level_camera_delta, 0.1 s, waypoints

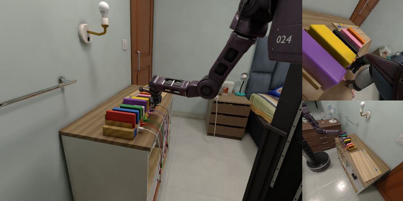R 21 369 886, -6 100 1, 14 0 99, 27, tips 12 20 104, 19 60 105, 4 59 106, -9 34 52, -18 33 47. Base. Camera 1214, 1 34 94, 100 -3 0

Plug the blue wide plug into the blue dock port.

R519471500499484504499t500500500i501498500m500499500r500500502l500501500 B500500500
